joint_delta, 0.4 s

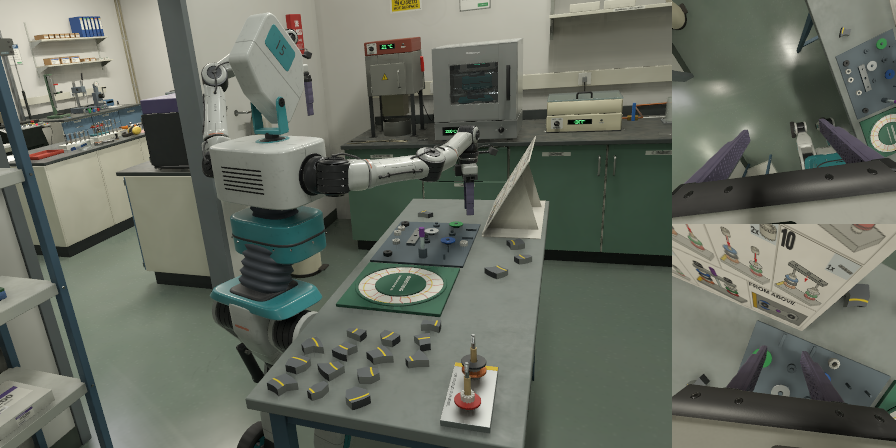R joints 83 26 -66 36 -111 97 66, 633 -341 913, 0 0 -100, -85 -53 0, 62. L joints 157 24 -137 66 -35 107 -155, 438 243 1277, 0 0 -100, 0 -100 0, 128. Torso joints 346. Base. Camera -1021 -1160 1519, 71 62 -32, 63 -77 -10

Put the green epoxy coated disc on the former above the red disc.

R501497499493499498496500 L499498500498500500500500 B491500557
